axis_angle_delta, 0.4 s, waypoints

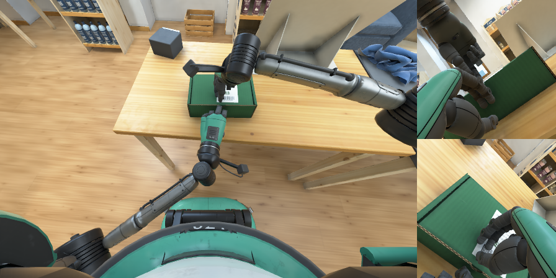R 521 -41 91, -3 0 -100, 100 9 -3, 8, tips 15 36 125, 24 59 126, 6 58 125, -10 40 66, -22 39 59. L 463 -43 37, 76 -13 -64, -63 12 -77, 17, tips 15 -31 124, 24 -63 125, 7 -63 125, -10 -40 66, -21 -39 59. Base. Head 0 50. Camera 172 0 458, 44 0 -90, 0 -100 0

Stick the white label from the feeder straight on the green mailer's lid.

right position: -1.4 -0.1 -0.8; rotation: -0.36 0.93 0.12 1.3; gripper: 0.7; thumb: 0.0 0.0 0.0; index: -0.1 -0.3 -0.1; middle: 0.0 0.1 0.1; ring: 0.0 0.0 0.0; little: 0.1 0.0 0.0
left position: 0.0 0.0 0.0; gripper: 1.7; thumb: 0.0 0.0 0.0; index: 0.0 0.0 0.0; middle: 0.0 0.0 0.0; ring: 0.0 0.0 0.0; little: 0.0 0.0 0.0
base: 0.0 0.0 0.0
head: 0.1 0.0
